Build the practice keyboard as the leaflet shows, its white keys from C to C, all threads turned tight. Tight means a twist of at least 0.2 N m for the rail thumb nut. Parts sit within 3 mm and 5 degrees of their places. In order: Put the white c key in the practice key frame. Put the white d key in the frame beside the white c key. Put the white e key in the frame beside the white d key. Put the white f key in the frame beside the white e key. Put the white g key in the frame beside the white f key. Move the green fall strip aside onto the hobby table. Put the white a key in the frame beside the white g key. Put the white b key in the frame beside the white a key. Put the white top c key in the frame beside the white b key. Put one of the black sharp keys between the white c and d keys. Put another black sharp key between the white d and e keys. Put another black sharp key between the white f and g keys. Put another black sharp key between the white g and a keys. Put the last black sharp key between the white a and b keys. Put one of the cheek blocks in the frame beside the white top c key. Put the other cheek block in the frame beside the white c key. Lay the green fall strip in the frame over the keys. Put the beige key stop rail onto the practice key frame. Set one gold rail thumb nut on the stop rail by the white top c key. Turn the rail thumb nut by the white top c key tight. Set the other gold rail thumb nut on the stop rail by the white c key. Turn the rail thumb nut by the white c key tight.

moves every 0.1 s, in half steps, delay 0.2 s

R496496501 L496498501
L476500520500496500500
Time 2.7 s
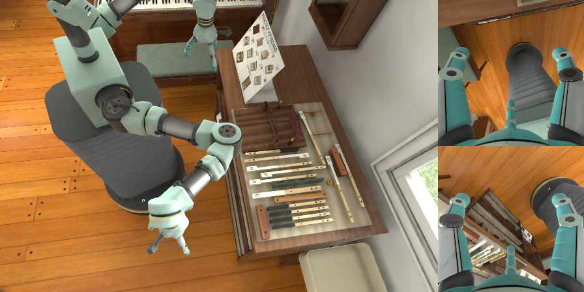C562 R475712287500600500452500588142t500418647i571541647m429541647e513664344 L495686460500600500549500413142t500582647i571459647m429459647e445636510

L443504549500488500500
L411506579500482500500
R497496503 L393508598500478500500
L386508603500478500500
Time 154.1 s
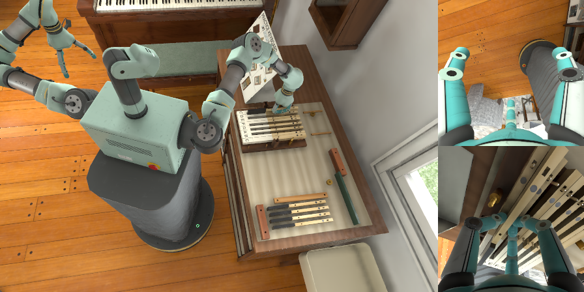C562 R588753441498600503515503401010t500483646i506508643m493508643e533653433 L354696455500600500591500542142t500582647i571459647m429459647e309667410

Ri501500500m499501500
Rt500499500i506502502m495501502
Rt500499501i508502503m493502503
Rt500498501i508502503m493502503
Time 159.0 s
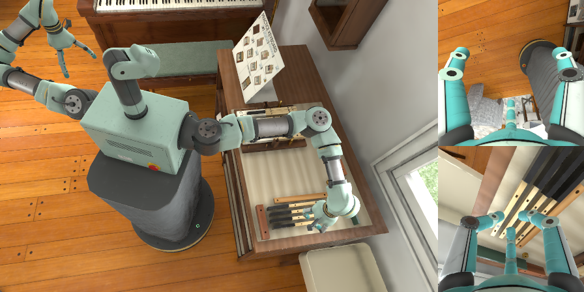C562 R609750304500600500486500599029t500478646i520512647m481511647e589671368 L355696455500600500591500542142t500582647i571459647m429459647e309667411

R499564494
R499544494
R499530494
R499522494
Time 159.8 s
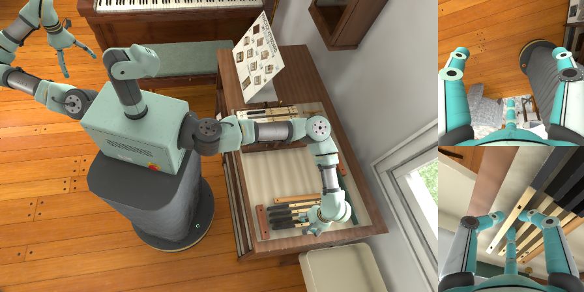C562 R609764302500600500486500599029t500478646i520512647m481511647e590677363 L355696455500600500591500542142t500582647i571459647m429459647e309667411

hold
hold
R498500499t500507500i492496500m507496500
Rt500511500i490494500m510494500
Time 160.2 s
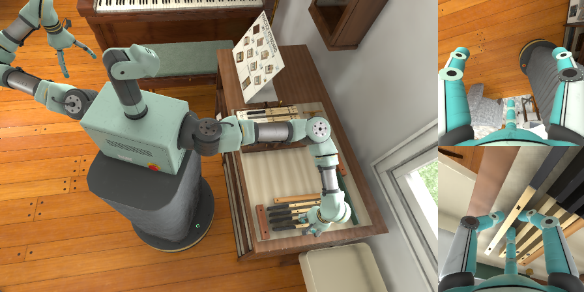C562 R609765302500600500486500599028t500478646i519511647m481511646e590677363 L355696455500600500591500542142t500582647i571459647m429459647e309667411

Rt500506500i495497499m506497499
Rt500507495i489493492m511493492
Rt500516489i478486482m521486483
Rt500523484i474483477m525483478
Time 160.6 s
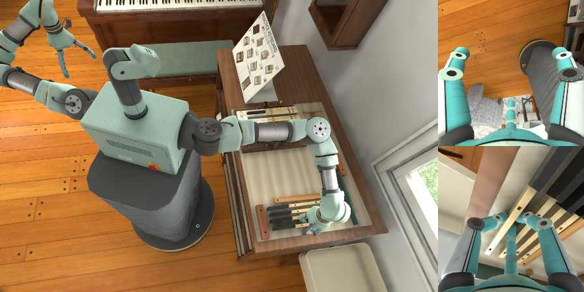C562 R609765302500600500486500599016t500484647i513509647m487509647e590677363 L355696455500600500591500542142t500582647i571459647m429459647e309667411

R498494499t500524485i482485485m517485485
R498486499t500524486i479484482m521484482
R498464499
R498434499
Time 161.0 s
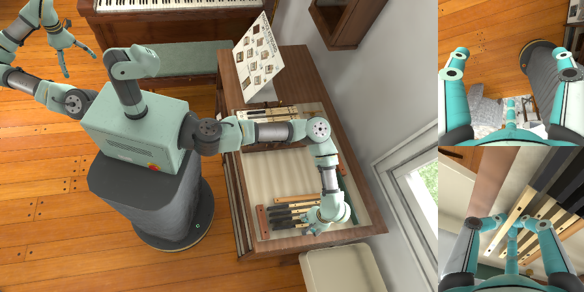C562 R609765302500600500486500599006t500485645i505507642m494507642e590677363 L355696455500600500591500542142t500582647i571459647m429459647e309667411

R499406497
R498388499
R498382499
R498378499
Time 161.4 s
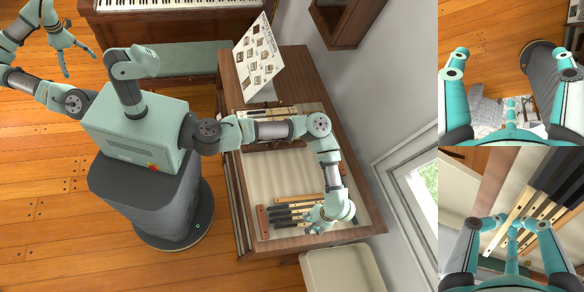C562 R609753302500600499486501599006t500484645i505507642m494507642e590673366 L355696455500600500591500542142t500582647i571459647m429459647e309667411

R498398499
R498432499
hold
hold
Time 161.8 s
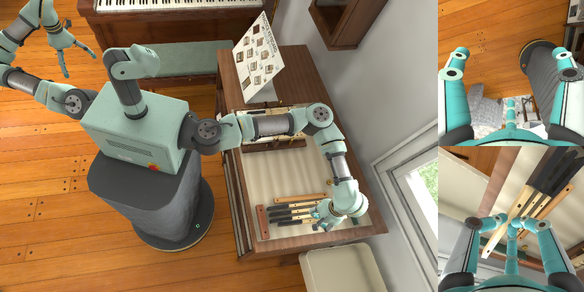C562 R609738302500600499486501599006t500485645i504507642m494506642e589667368 L355696455500600500591500542142t500582647i571459647m429459647e309667411

hold
R499496497
hold
R499510497501500503500
R502534494502498508500
R503558492501496513500
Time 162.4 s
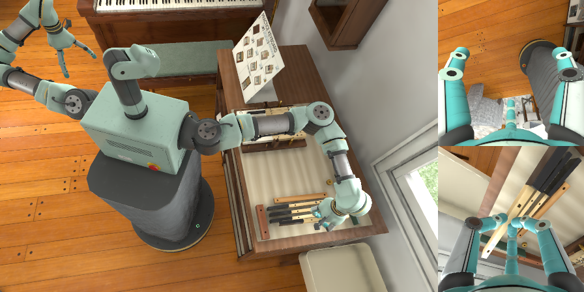C562 R609736302500600500486500599006t500485645i504507642m494506642e589666368 L355696455500600500591500542142t500582647i571459647m429459647e309667411

R502572489502494516500
R504576491501494517500
R502578489501494517500
R503574492500496514500
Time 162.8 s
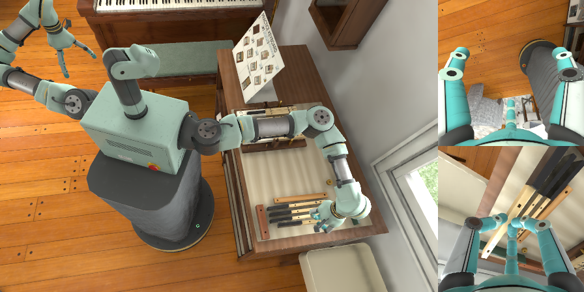C562 R610743301494600500484499599006t500485645i504507642m494506642e590669365 L355696455500600500591500542142t500582647i571459647m429459647e309667411

R502566494
R501556496499498504500
R499546497
R498538499
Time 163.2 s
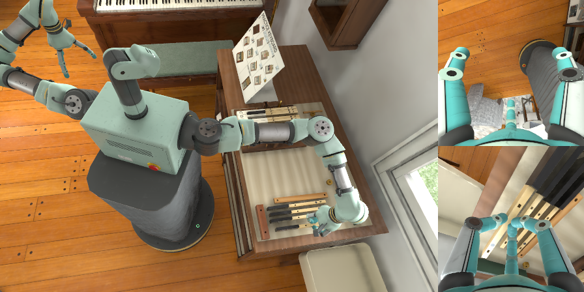C562 R610755300486599501482497598006t500485645i504507642m494506642e590674360 L355696455500600500591500542142t500582647i571459647m429459647e309667411

R498528499
R498520499
hold
Rt500513494i489491492m512492492
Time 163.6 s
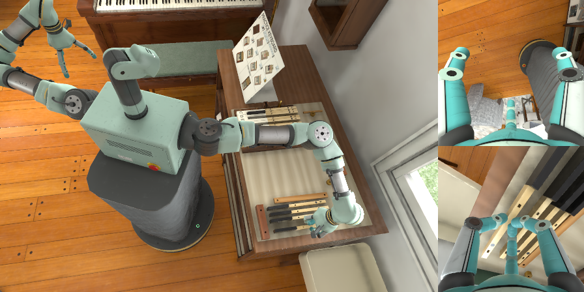C562 R610762300485599500481497598006t500485645i504507642m494506642e591676358 L355696455500600500591500542142t500582647i571459647m429459647e309667411

Rt500499500i499500500m501500500
Rt500499500i501501500m499501500
Rt500498500i502502500m498501500
Rt500498499i502501499m498501499
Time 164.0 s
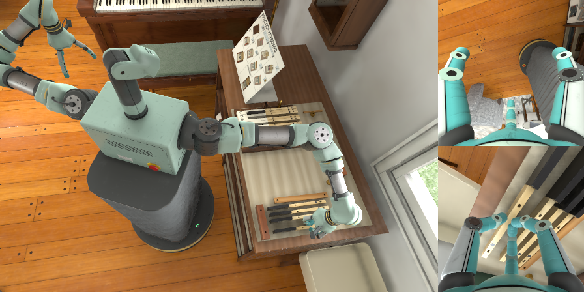C562 R610763300485599500481497598007t500483646i505507642m494507642e591677357 L355696455500600500591500542142t500582647i571459647m429459647e309667411

hold
Rm499500500
Rt500500501i505502502m496501502
Rt500499501i508502503m493502503
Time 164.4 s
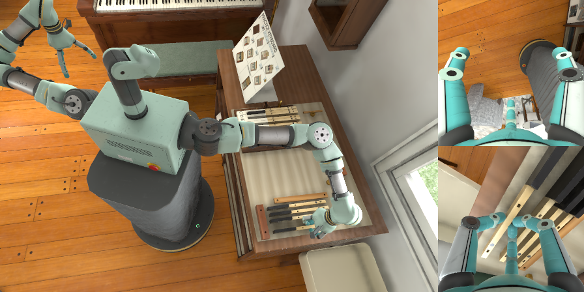C562 R610763300485599500481497598013t500480645i507508642m491508642e591677357 L355696455500600500591500542142t500582647i571459647m429459647e309667411

Rt500498501i509502504m492502503
Ri507501503m494502503
Rm496501502
Ri503501501
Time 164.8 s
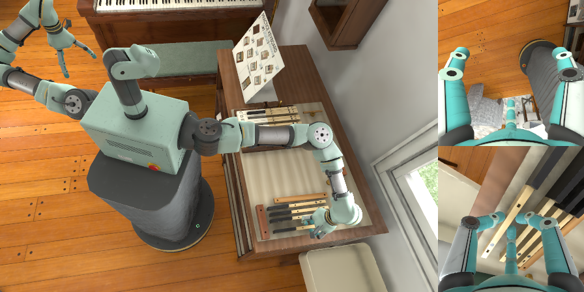C562 R610763300485599500481497598023t500479646i515510645m484510645e591677357 L355696455500600500591500542142t500582647i571459647m429459647e309667411

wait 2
R498484499m499501500
R498470499
R498456499500502493500
R497450498500504486500
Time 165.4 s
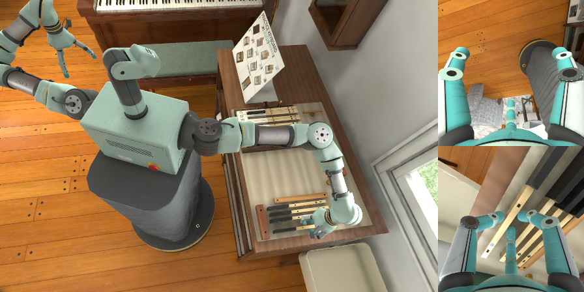C562 R610763300485599500481497598028t500478646i519511646m482511646e591677357 L355696455500600500591500542142t500582647i571459647m429459647e309667411

R496446499500508478500
R494448501500508474500
R496460499500508478500
hold
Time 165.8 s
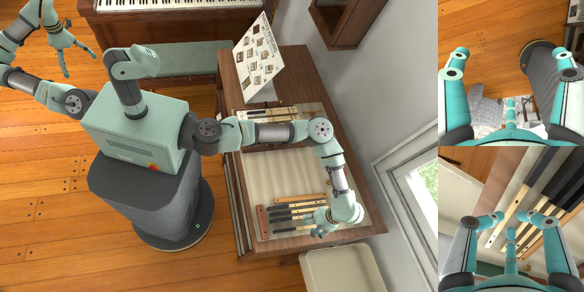C562 R610756300490600500483498599028t500478646i519511646m481511646e590674360 L355696455500600500591500542142t500582647i571459647m429459647e309667411

hold
hold
hold
R498498499
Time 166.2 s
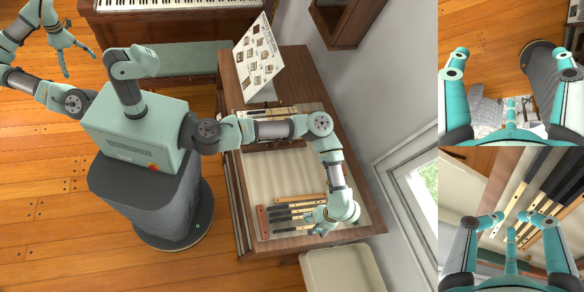C562 R610752300500600500486500599028t500478646i519511646m481511646e590671363 L355696455500600500591500542142t500582647i571459647m429459647e309667411

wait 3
R499526497
R499550497
R499564497
R499560497
